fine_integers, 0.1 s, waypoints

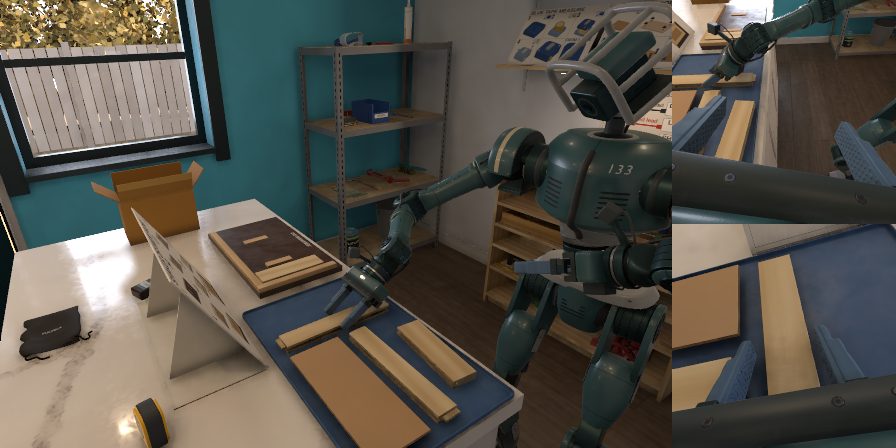R 634 -275 31, 81 -8 -57, -11 -99 -1, 60. L 427 77 237, -9 -90 -43, -95 21 -24, 110. Base. Camera 1126 380 626, -55 -73 -40, -79 62 -3
63368,-27501,3129,27446,-1489,14289,6011,42699,7673,23662,12386,-18113,10573,11000,0,0,0

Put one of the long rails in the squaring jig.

63368,-27633,2774,27481,-1481,14343,6011,42695,7680,23691,12383,-18113,10573,11000,0,0,0
